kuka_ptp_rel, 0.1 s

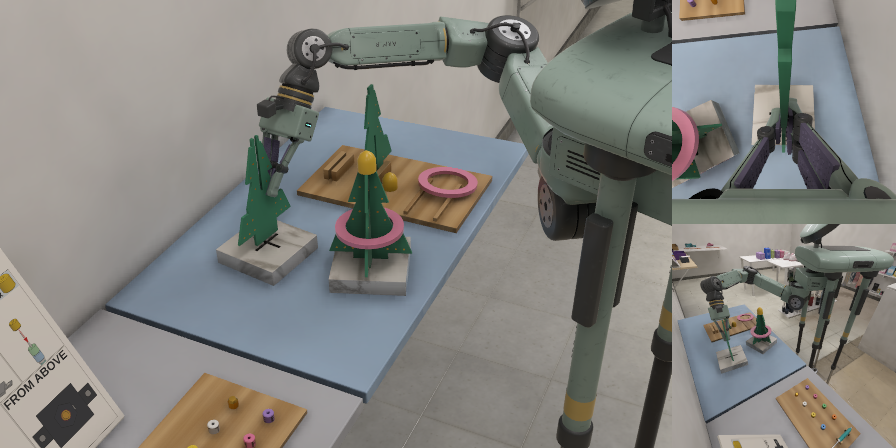R joints 38 107 -81 98 -48 69 -43, 681 257 135, -12 56 -82, 98 21 0, 4. Torso joints 607. Base. Camera -349 993 911, 63 -54 -57, -68 -73 -6

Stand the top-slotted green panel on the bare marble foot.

GRIP(0.0)
